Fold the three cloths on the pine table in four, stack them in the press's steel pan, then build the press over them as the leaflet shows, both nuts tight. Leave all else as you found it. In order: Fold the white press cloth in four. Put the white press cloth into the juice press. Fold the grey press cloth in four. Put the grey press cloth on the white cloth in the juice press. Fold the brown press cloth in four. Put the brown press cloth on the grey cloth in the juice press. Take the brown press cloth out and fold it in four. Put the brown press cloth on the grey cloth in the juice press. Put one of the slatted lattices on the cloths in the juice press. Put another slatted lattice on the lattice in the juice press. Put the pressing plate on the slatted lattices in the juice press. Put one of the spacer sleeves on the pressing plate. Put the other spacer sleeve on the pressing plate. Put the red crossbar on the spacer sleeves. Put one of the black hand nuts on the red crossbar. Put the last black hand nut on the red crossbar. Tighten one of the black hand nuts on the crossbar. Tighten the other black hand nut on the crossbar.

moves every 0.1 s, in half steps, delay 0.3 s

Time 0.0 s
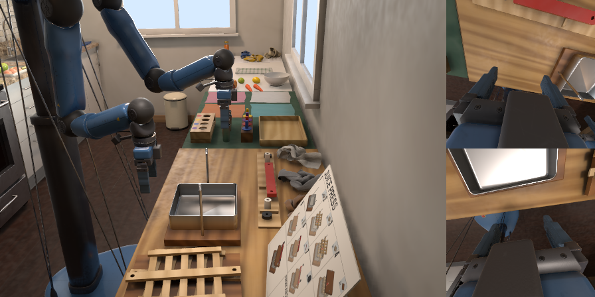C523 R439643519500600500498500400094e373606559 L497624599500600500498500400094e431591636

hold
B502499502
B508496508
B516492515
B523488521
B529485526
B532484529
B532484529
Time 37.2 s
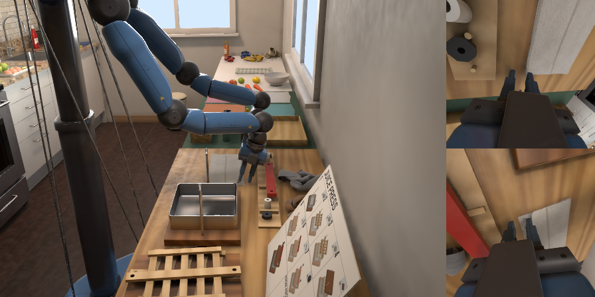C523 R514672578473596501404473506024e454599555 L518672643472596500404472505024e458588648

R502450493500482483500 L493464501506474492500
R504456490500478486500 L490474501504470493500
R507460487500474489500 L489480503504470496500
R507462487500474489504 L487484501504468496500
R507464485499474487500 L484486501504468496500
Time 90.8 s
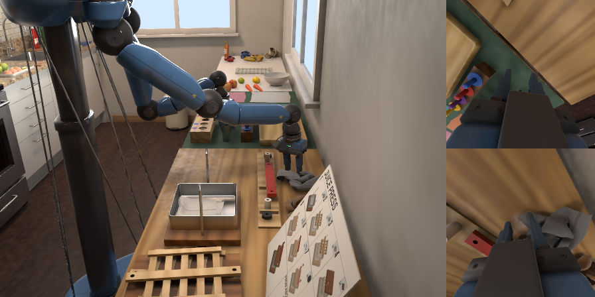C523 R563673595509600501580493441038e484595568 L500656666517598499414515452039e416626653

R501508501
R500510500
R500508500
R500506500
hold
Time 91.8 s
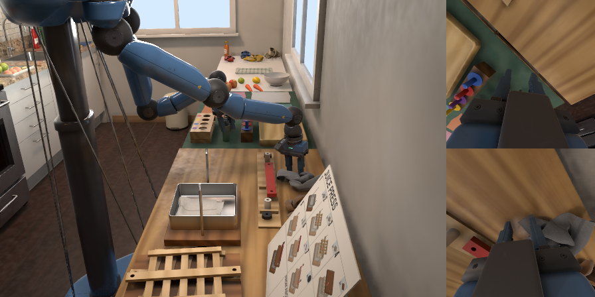C523 R564676596509600501580494441038e490587570 L500656666518598499414515452039e416626653

R504504496499500499479
R506504497
R504504496500500497492
R506504494501500499492
R503504494500500500495
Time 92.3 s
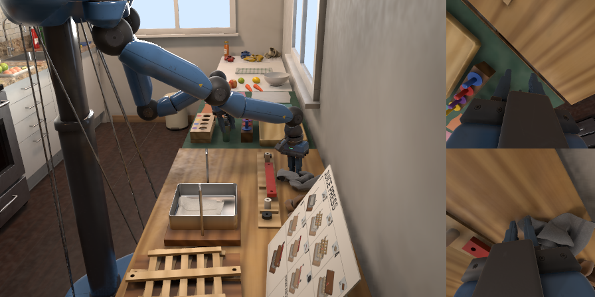C523 R565676596508600501580494441016e491585570 L500656666518598499414515452039e416626654

hold
hold
hold
hold
hold
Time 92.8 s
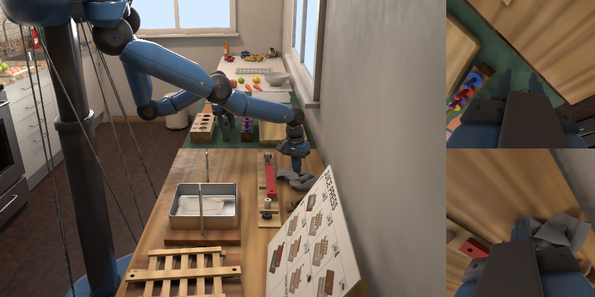C523 R566676595509600501580493441000e492583570 L500656666518598499414515452039e416626653

R500500500
R499494501
R499486501500502500500
R499480499500504500508
R499476499503514497500
R499474501504524496513
R497476503504528496500
R499476504504530496515
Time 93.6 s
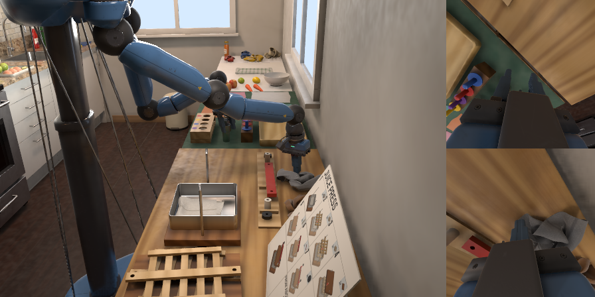C523 R566673595509600501580493440000e489588569 L501657666517598499414515452039e416626653

R497480503503530494500
R497480503503530494505
R497484503504530496500
R497488500504530496500
R500492500507530496500
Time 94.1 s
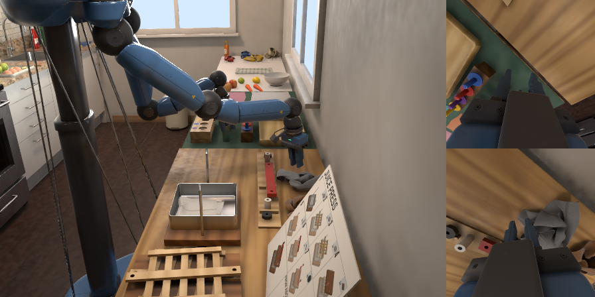C523 R565666596515599501558492419024e482598568 L500657666517598499414515452039e416626653

R499494501507530496504
R499496501506528497500
R499496501506528497503
R500494500507530496500
R500496500507528496500
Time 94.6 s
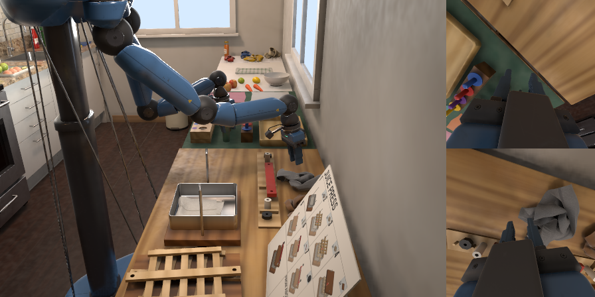C523 R565664596519598502532496405028e479601567 L500657666517598499414515452039e416626653

R500496500506526497500
R500498500504522499500
R500498500503518497500
R499500501503512497503
R499500501501506499500
